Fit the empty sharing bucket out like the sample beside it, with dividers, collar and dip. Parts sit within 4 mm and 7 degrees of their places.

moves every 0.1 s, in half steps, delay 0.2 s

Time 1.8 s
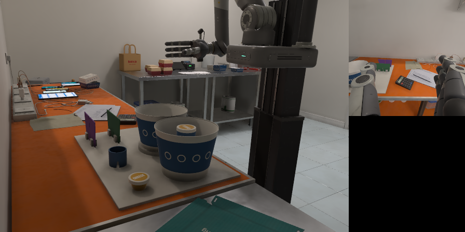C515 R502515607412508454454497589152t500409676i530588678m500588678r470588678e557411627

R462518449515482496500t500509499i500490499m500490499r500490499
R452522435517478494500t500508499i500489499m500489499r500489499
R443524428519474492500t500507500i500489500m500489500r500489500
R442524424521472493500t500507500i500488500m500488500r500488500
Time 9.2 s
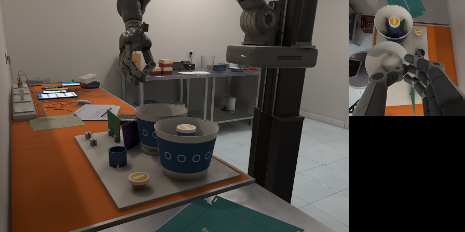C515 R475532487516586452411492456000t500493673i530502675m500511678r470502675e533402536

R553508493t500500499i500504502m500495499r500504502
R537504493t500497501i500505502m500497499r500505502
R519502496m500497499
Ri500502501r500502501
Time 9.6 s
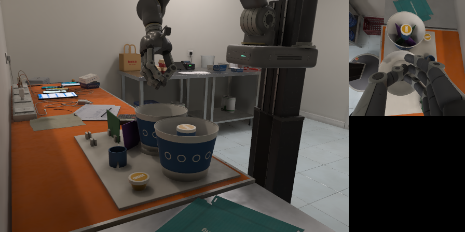C515 R490534485516586452411492456000t500491674i530504676m500510678r470504676e539398537

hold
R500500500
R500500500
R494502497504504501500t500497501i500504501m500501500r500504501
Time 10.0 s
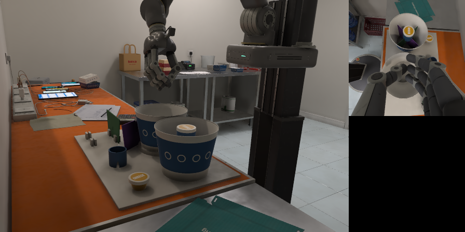C515 R491534485516586452411492456000t500489675i530507677m500510678r470507677e539398537

R488506496508510499500t500491501i500510501m500508500r500510501
R481510491512514500500t500487501i500514501m500510500r500514501
R475514491518518500500i500512500m500511500r500512500
R469518488522524501500t500493500r500507500e511514449
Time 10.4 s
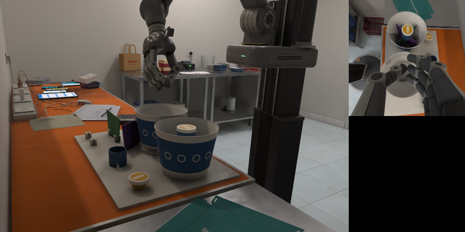C515 R489535484514588455409494460006t500484676i530513678m500514678r470513678e539399534

R466520485524526501500
R464522485524528501500
R463522487526528501500
R463520487526528501500
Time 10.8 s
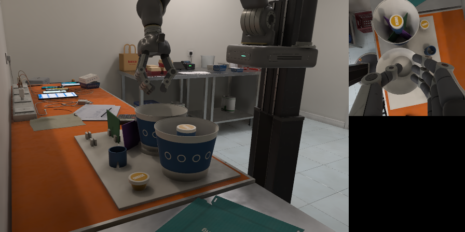C515 R482540481508595468403500476023t500476676i530522678m500522678r470522678e541403522

R464522485526528501500
R464522485526528501500
R462522485526528501500
R462522485524528501500
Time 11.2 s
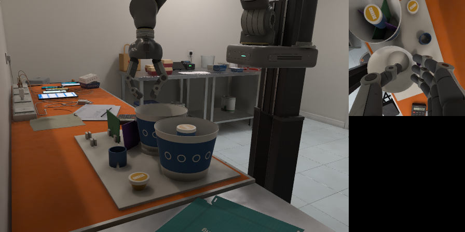C515 R474545479502599486400502498024t500475676i530523678m500523678r470522678e543412507

R462524485524528501500
R463524487524528499500
R464524485526528499500
R463524487526526501500
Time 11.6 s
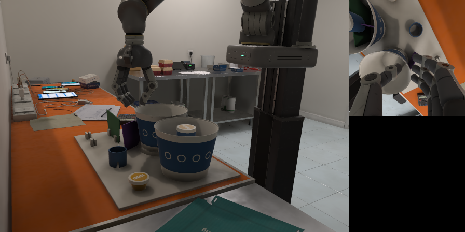C515 R465550476502600505402500520024t500475676i530523678m500523678r470522678e542427494

R465526487524526501500
R471526490520524501500
R479528493516518500500
R489528494510510501500
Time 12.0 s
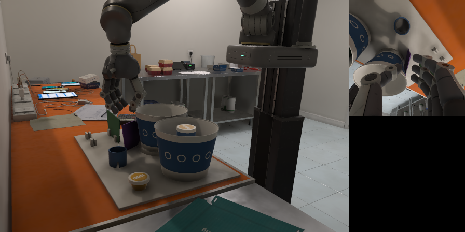C515 R458555473505597524408495540024t500475676i530523678m500523678r470522678e537446486

R494524499504506501500
R498514502
R498504502500500500500
R500500500
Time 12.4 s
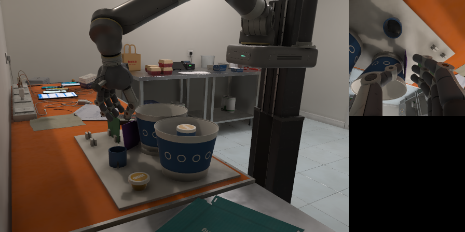C515 R455560473507595530412492546024t500475676i530523678m500523678r470522678e534453485

hold
R500502500
R501512504
R501524510t500504500i500496500m500495500r500495500
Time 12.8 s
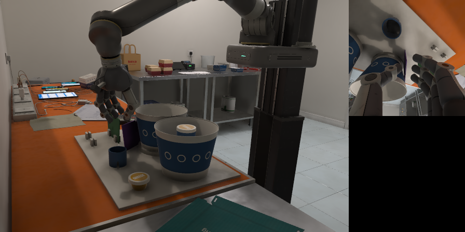C515 R455561473507595530412492546024t500475676i530523678m500523678r470522678e534454485

R502534514t500505500i500495500
R504538515i500495500m500495500r500495500
R506534513t500502499i500499499m500498499r500498499e505516493
R507526509t500505498i500497499m500497499r500497499
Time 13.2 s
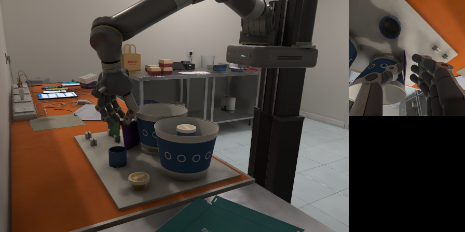C515 R455567475507595530412492546017t500479676i530519678m500519678r470518678e533456485

R505522509t500501500i500499500m500499500r500499500
R501516508t500503500i500498500m500498500r500498500
R497508508t500502501i500497500m500496500r500496500
R493502505t500503500i500496500
